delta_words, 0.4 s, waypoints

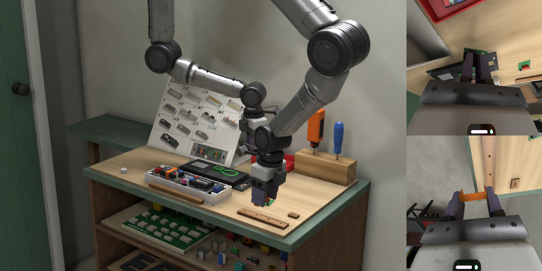R 154 628 1313, -9 99 8, 63 0 78, 46. L 161 621 1695, 3 100 2, 35 1 -94, 11. Base. Camera 737, 0 33 95, 100 1 0

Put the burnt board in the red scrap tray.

R right 0 close 10 L right 93 away 44 tipaway 2 ccw 25 tipright 3 close 11 B500500500
